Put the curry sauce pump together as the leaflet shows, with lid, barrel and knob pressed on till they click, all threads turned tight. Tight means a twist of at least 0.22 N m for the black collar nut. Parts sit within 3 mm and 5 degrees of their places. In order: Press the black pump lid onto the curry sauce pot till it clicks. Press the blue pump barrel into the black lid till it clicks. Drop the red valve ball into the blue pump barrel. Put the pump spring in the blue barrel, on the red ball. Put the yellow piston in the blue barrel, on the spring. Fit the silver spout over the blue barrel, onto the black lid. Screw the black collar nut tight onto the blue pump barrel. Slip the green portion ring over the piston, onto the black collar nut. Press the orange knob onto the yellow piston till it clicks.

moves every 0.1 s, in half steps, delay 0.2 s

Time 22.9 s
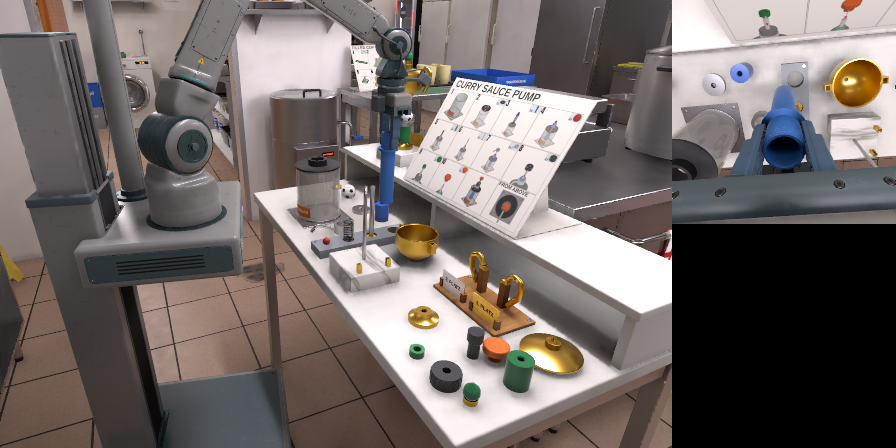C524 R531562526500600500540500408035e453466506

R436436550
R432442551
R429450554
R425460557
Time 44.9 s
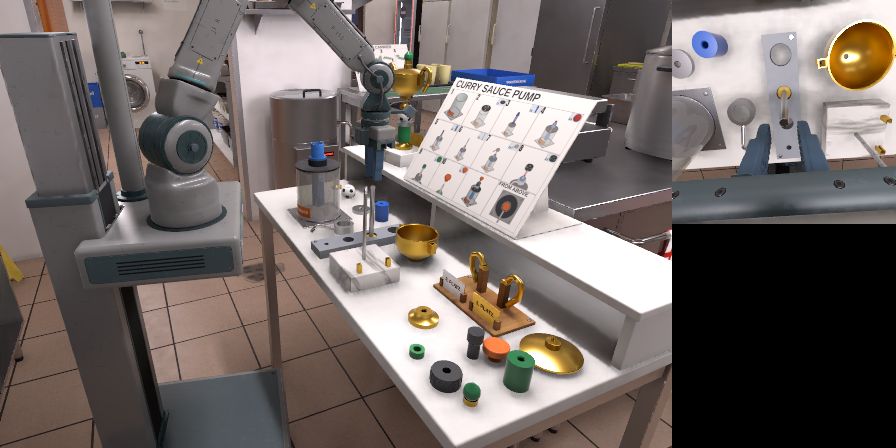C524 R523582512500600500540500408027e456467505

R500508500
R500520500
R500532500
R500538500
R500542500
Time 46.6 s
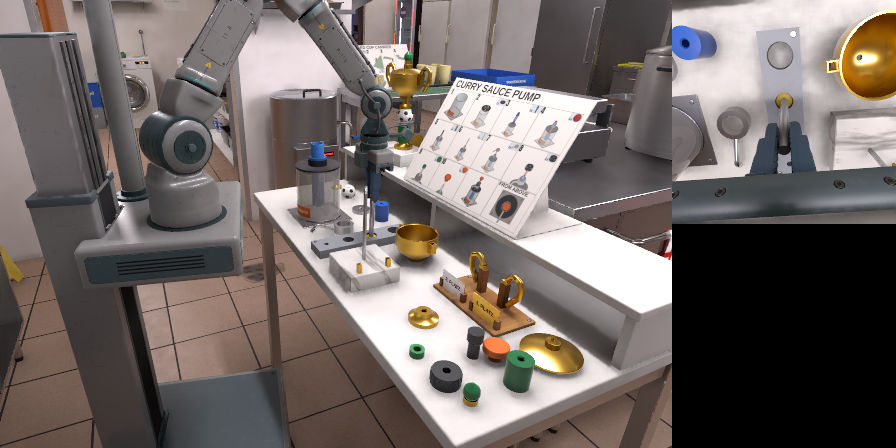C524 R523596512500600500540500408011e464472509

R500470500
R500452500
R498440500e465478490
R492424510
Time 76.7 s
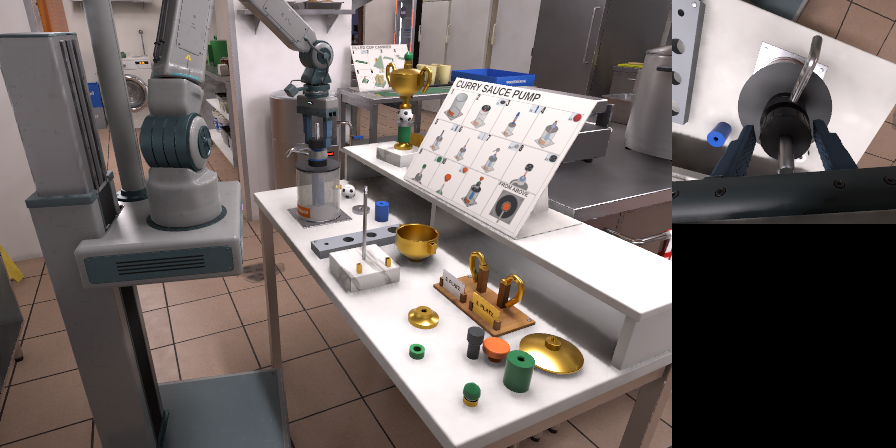C524 R489574558500600500424500565059e431464515

R500500500500418500500
R500500500500402500500
R500500500500396500500
R500500500500396502500
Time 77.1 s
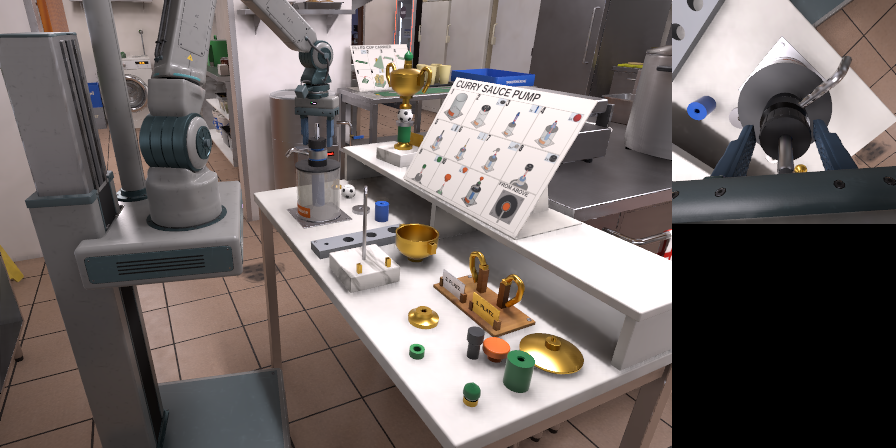C524 R488574558500600500401500514059e434463513

R500500498500398502500
R500500500500398500500
R500500500500396500500
R500500500500396500500
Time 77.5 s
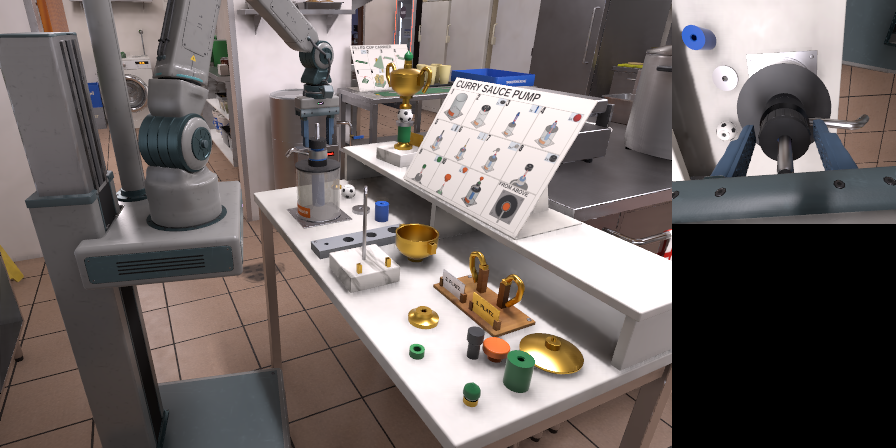C524 R488574558500600500419500441059e437463510

R500500500502396500500
R500498498500396500500
R500498498500396500500
R500500500500398502500
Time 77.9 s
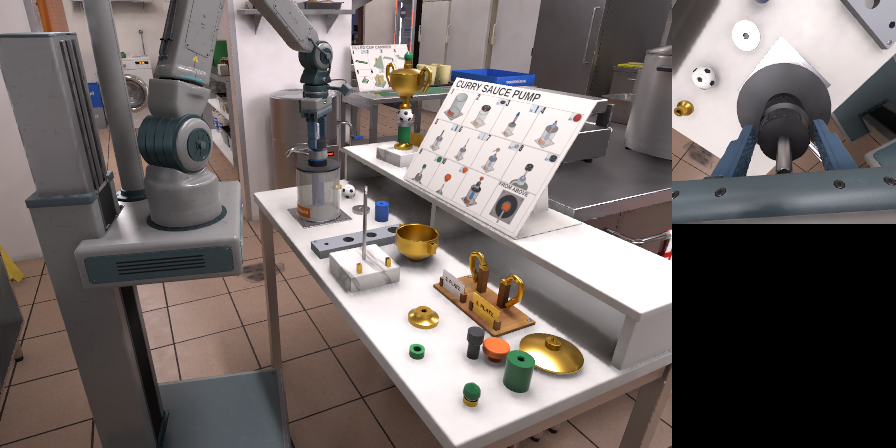C524 R488574558500600500485500401059e440462507

R500500500500398500500
R500500500500396500500
R500500500500396500500e507500496
R500500500500396500500
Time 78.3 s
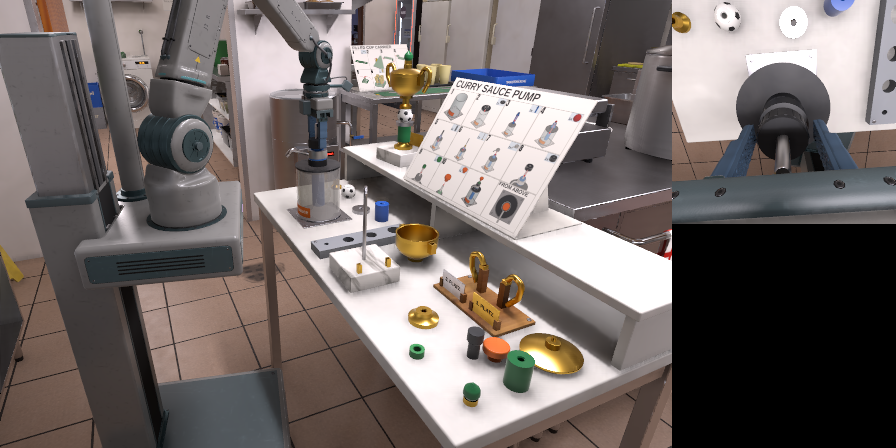C524 R488573558500600500558500419059e443462504

R500500500500396500500
R500500500500396500500
R500500500500396500500
R500500500500400500500
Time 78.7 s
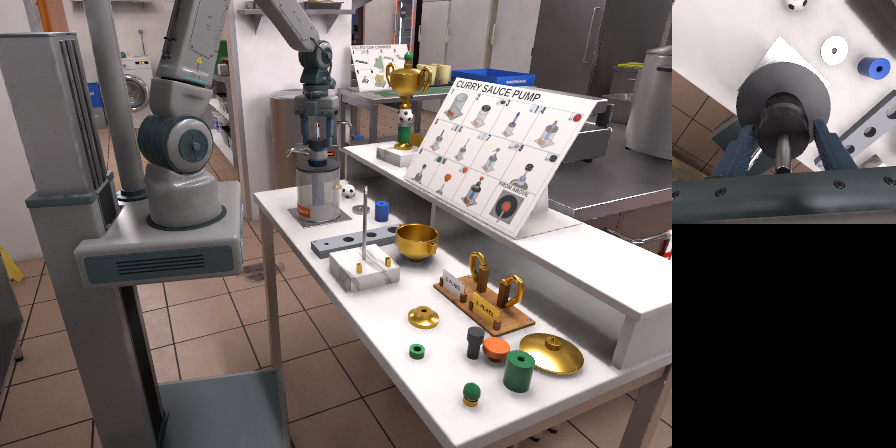C524 R488573558500600500599500483059e445462503

R500500500500410500500
R500500500500426500500
R500500500500456500500
hold
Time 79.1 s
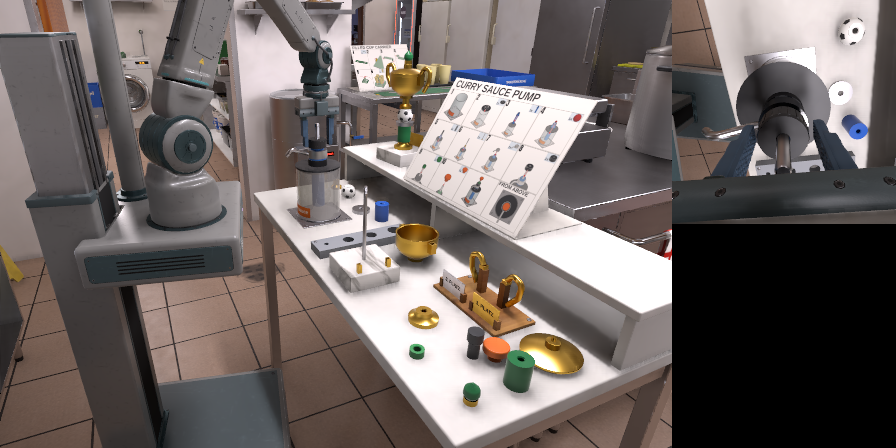C524 R488574558500600500588500548059e447462501

hold
R500500500500500500460
R500500500500500500460
R500500500500502500460
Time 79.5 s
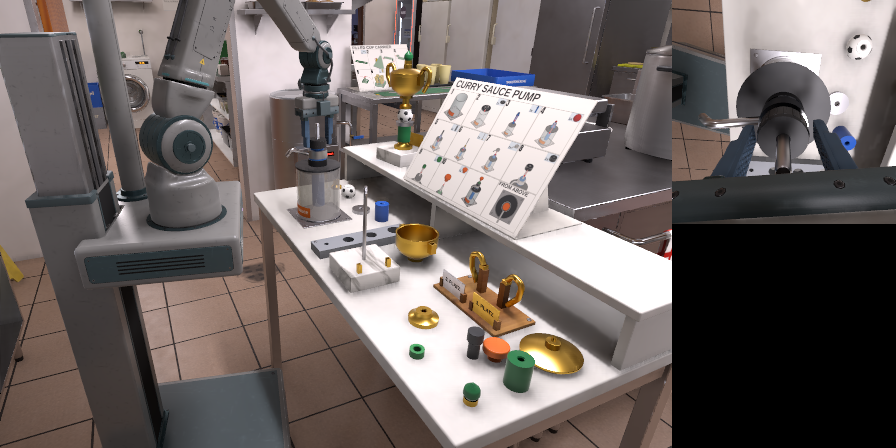C524 R488574558500600500584500554054e448462501

R500500500500502500490
R500500500500506500490
R500500500500530500490
R500500500500560500500
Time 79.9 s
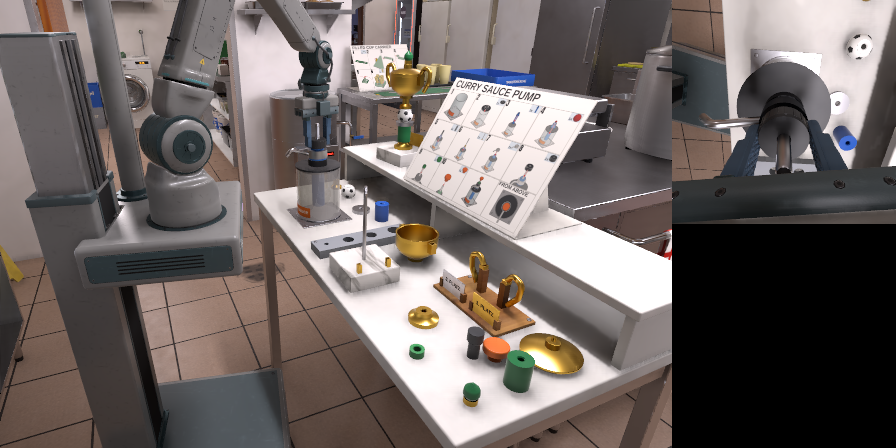C524 R488574558500600500585500552047e447462501

R500500500500584500500
R500500500500596500500
R500500500500602500500
R502500500500604500500
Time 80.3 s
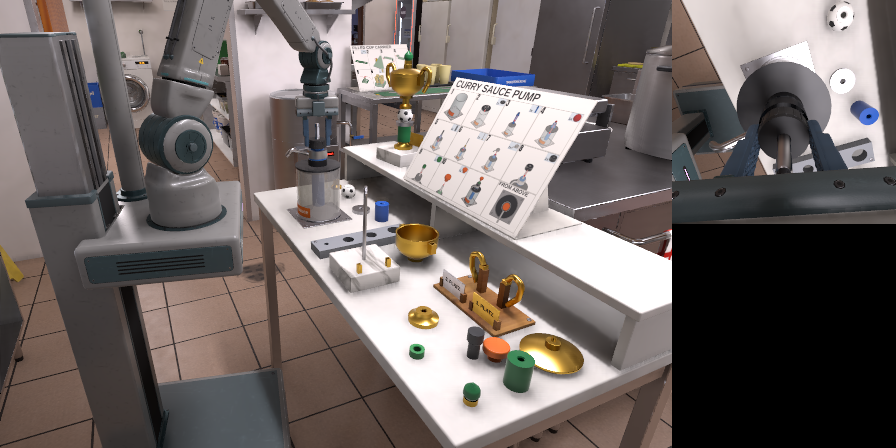C524 R488574558500600500600500498047e446462502

R502500500500604500500
R502500500500604500500
R502500500500606500500e483502514
R502500500500606500500
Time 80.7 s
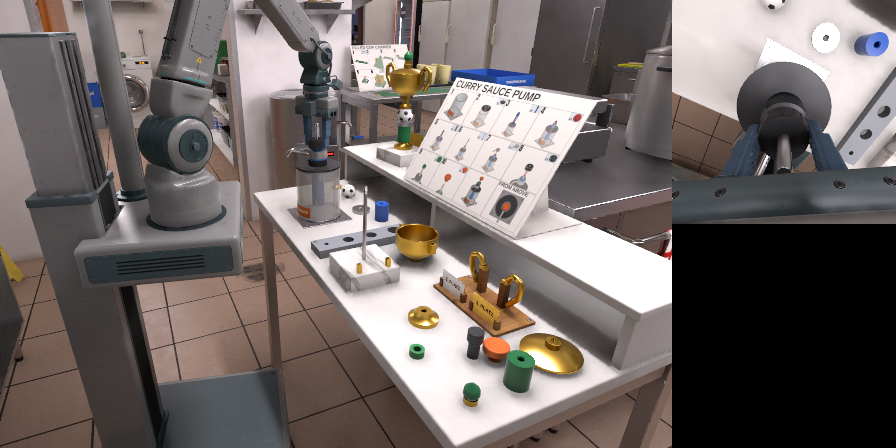C524 R488574558500600500570500428047e443462504

R502500500500604500500
R502500500500604500500
R502500500500604500500
R502500500500604500500
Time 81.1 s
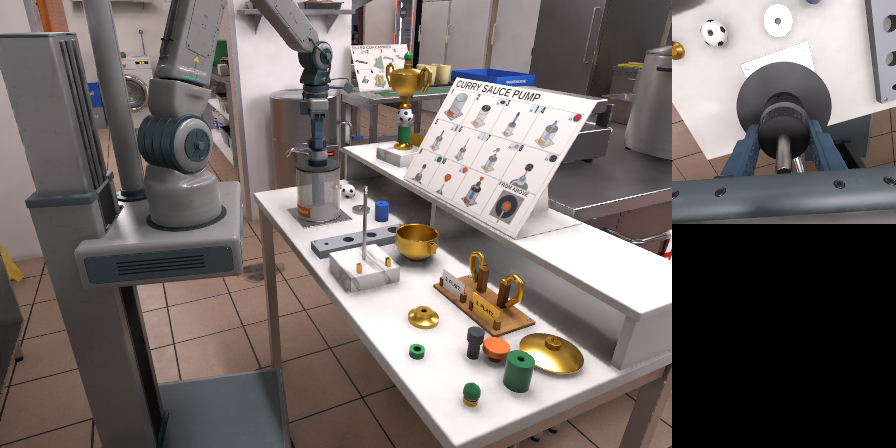C524 R488574559500600500499500400047e440462507

R502500500500604500500
R502500500500604500500
R501500498498604500500
R501500498498606500500
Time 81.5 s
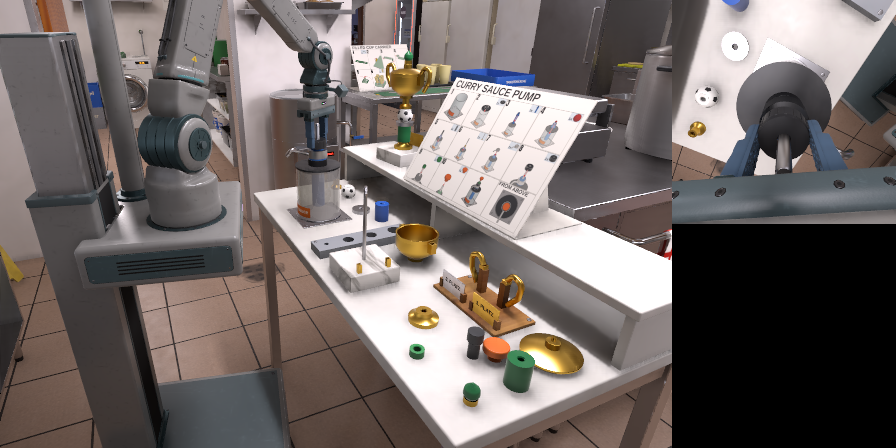C524 R488574559500600500429500430047e438463509

R501500498500604500500
R501500498500604500500e482506519
R501500498498604500500
R501500498498602500500
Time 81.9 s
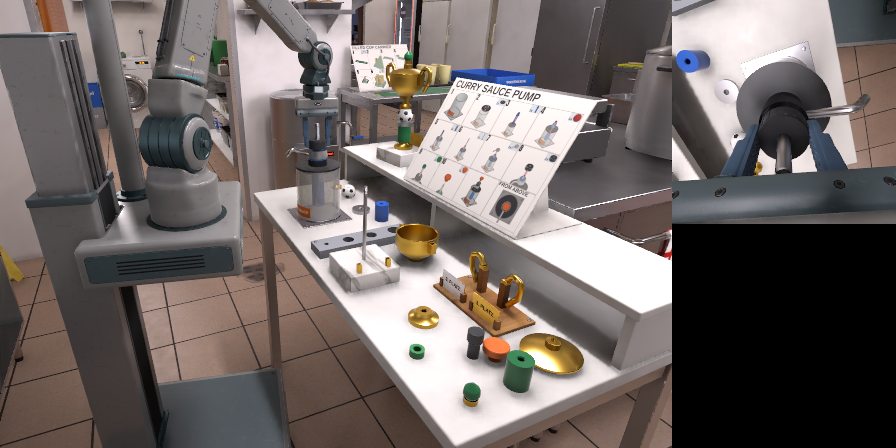C524 R488574559500600500400500501047e434463512

R501500498500592500500
R501500498500576500500
R500500498500544502500
hold
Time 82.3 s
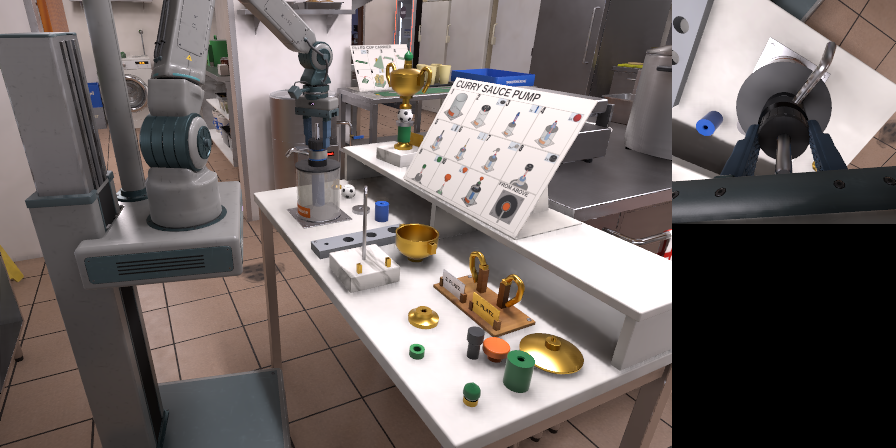C524 R488574559500600500423500563047e431464515

hold
R500498498500500502512
hold
hold
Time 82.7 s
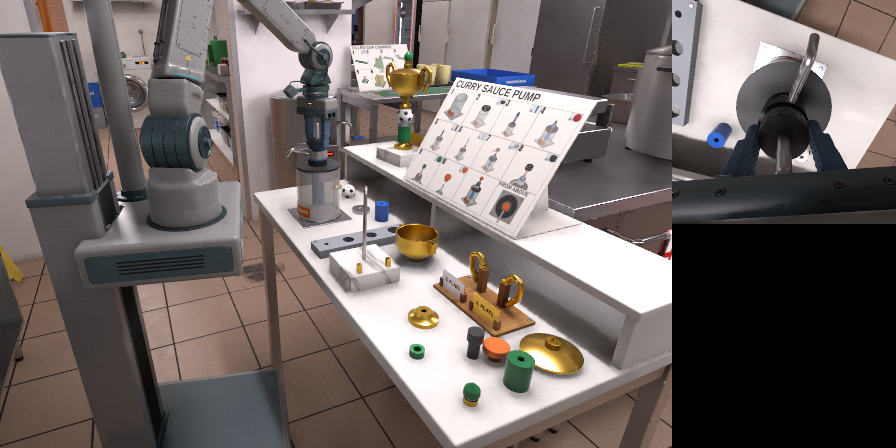C524 R488574558500600500427500568058e431464516

R500500500
R500500500500494500500
R500500500500470500500
R500500500500440500500
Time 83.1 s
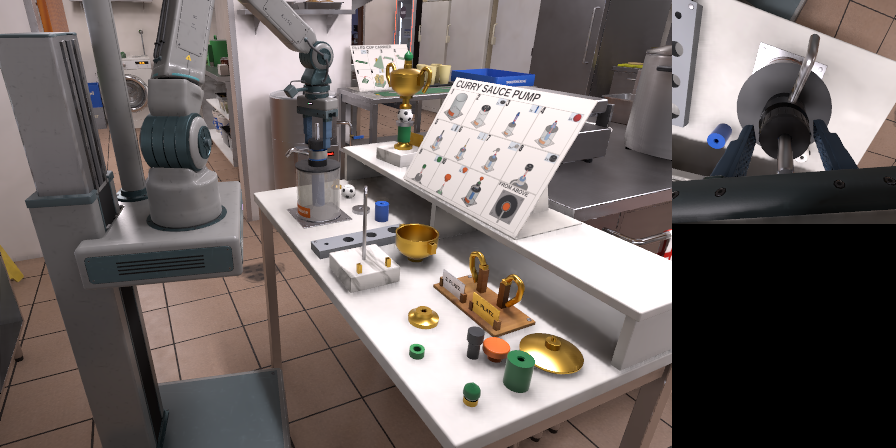C524 R488574558500600500426500567059e431464515

R500500500500416500500
R500500500500404500500
R500500500500398500500
R500500500500396500500
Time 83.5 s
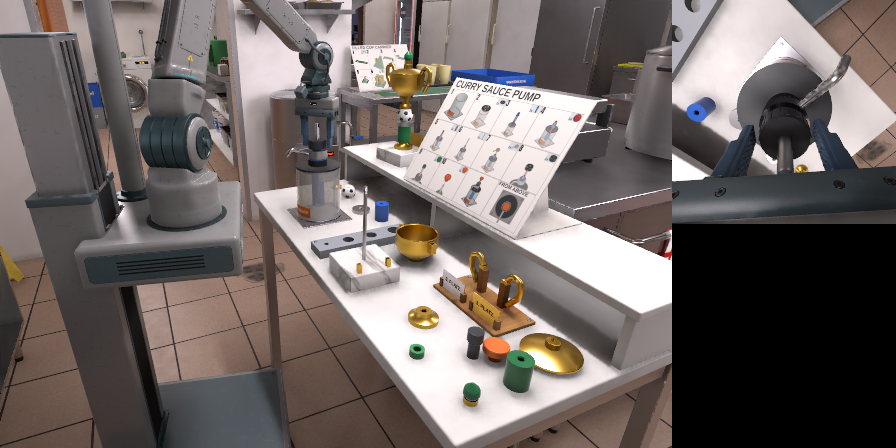C524 R488574558500600500401500516059e434463513

R500500500500396500500
R500500500500398500500
R500500500500398502500
R500500498500396502500
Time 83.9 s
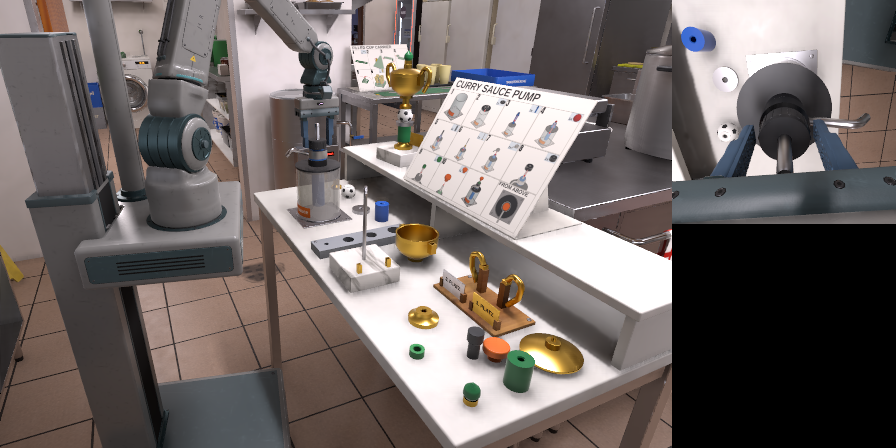C524 R488574559500600500418500443059e437463510

R500500498502396500500
R500500500502398500500
R500498500500398500500
R500498500500396500500
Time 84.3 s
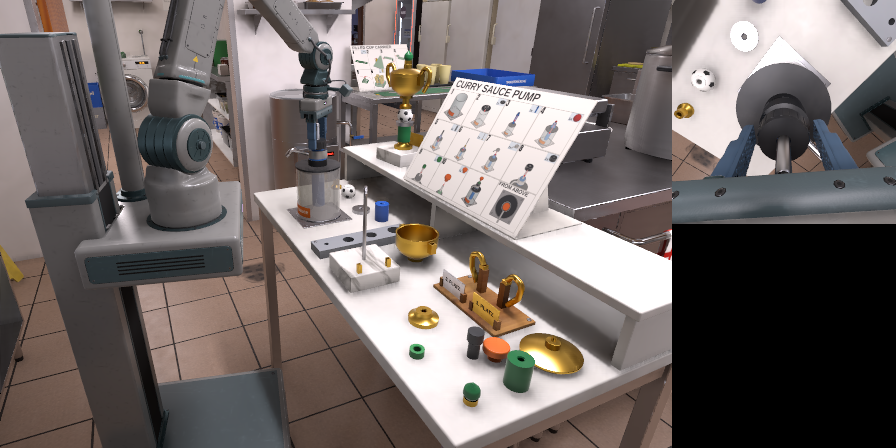C524 R488574558500600500482500402059e440462507

R500500500500396500500
R500500500500398500500
R500500500500398500500e507500496
R500500498500396500500
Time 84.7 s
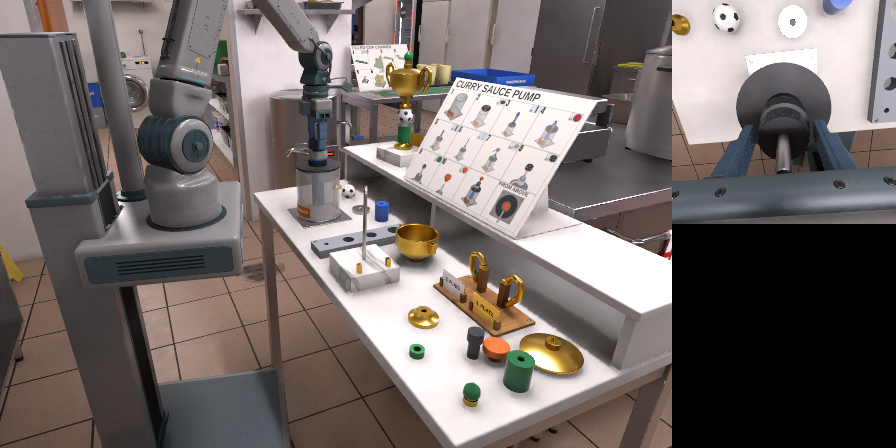C524 R488574559500600500556500417059e443462505

R500500498500396500500
R502500500500396500500
R500500500500396500500
R500500500500400500500
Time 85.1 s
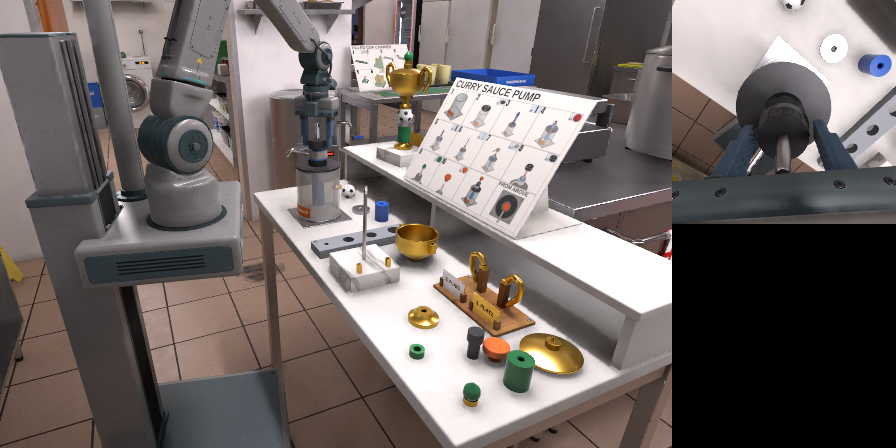C524 R489574558500600500598500480059e445462503

R500500500500410500500
R500500500500426500500
R500500500500456500500
hold
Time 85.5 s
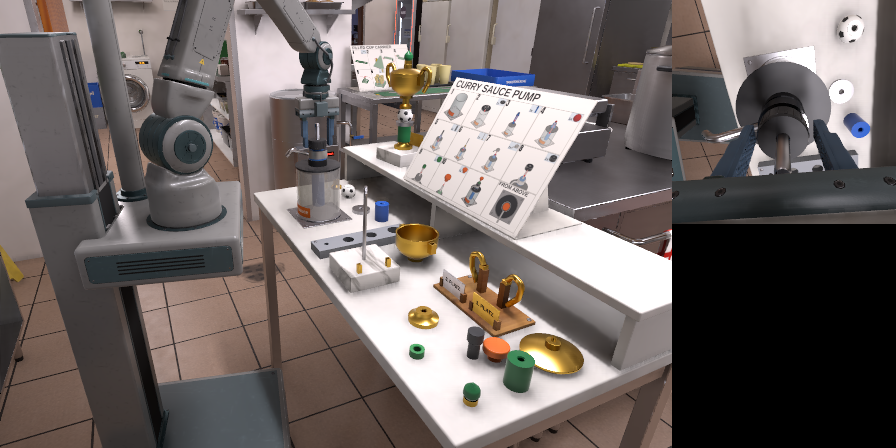C524 R488574558500600500589500545059e448462501

hold
R500500500500502500460
R500500500500500500460
R500500500500500500460
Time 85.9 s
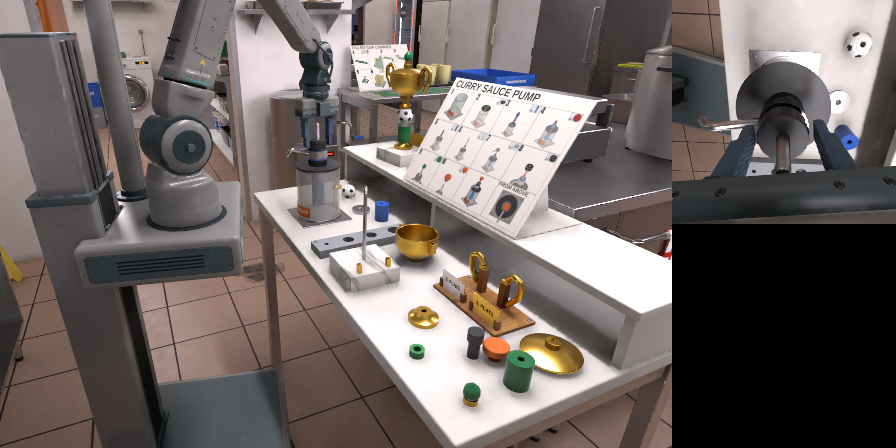C524 R489574558500600500586500551051e448462501

R500500500500500500490
R500500500500506500490
R500500500500530500490
R500500500500560500500
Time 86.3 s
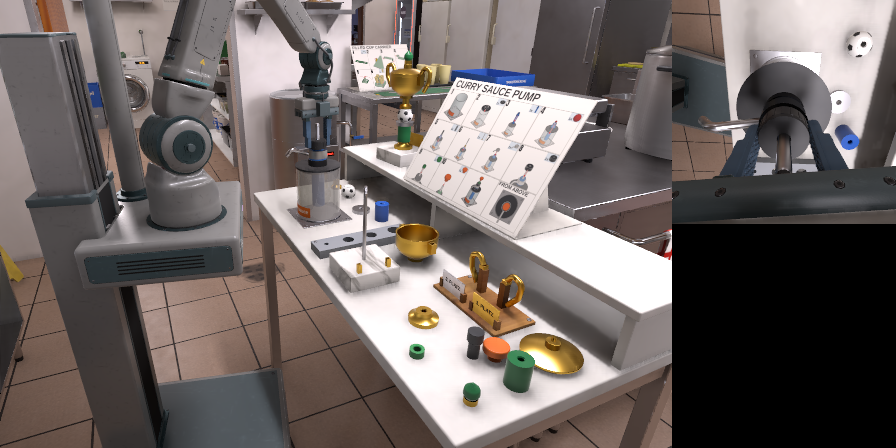C524 R488574558500600500587500550048e448462501

R500500500500584500500
R500500500500596500500
R500500500500602500500
R502500500500604500500
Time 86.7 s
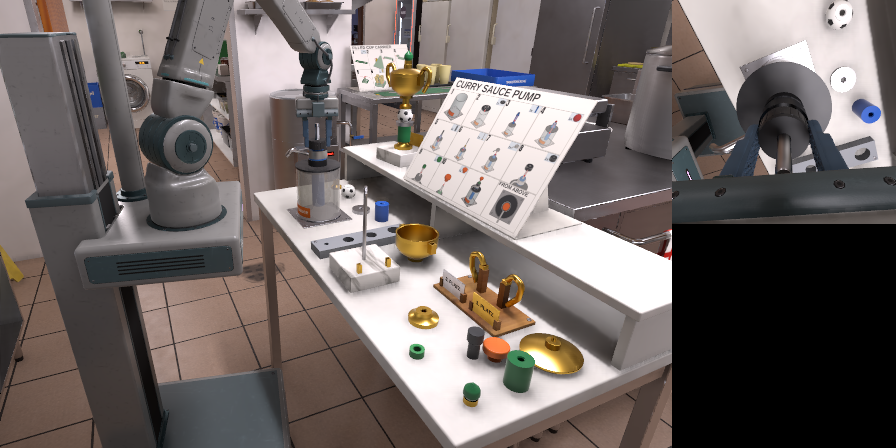C524 R488574558500600500600500495048e446462502

R502500500500604500500
R502500500500604500500
R502500500500604500500e483502516
R502500500500604500500
